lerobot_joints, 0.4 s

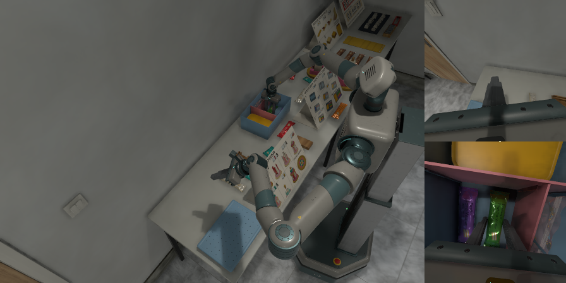R joints 77 52 -116 77 -91 52 -51, 608 -462 21, 1 0 -100, 98 -20 1, 47. L joints 100 73 -104 134 -141 71 80, 617 392 387, 76 11 -64, 14 -99 0, 0. Torso joints 810. Base. Camera 189 1045 1560, 34 -55 -76, -90 -42 -10
{"right_j1.pos": 76.8, "right_j2.pos": 51.5, "right_j3.pos": -115.8, "right_j4.pos": 76.8, "right_j5.pos": -90.5, "right_j6.pos": 52.4, "right_j7.pos": -51.2, "right_grip.pos": 37, "left_j1.pos": 100.1, "left_j2.pos": 73.2, "left_j3.pos": -103.8, "left_j4.pos": 134.3, "left_j5.pos": -140.6, "left_j6.pos": 70.6, "left_j7.pos": 80.3, "left_grip.pos": 0, "t1.pos": 809.5, "forward.pos": 0.0, "left.pos": 0.0, "turn_left.pos": 0.0}

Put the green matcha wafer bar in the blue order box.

{"right_j1.pos": 76.8, "right_j2.pos": 51.5, "right_j3.pos": -115.8, "right_j4.pos": 76.7, "right_j5.pos": -90.5, "right_j6.pos": 52.5, "right_j7.pos": -51.3, "right_grip.pos": 48, "left_j1.pos": 100.1, "left_j2.pos": 73.2, "left_j3.pos": -103.8, "left_j4.pos": 134.3, "left_j5.pos": -140.6, "left_j6.pos": 70.6, "left_j7.pos": 80.3, "left_grip.pos": 0, "t1.pos": 809.5, "forward.pos": 0.0, "left.pos": -0.2, "turn_left.pos": 0.0}
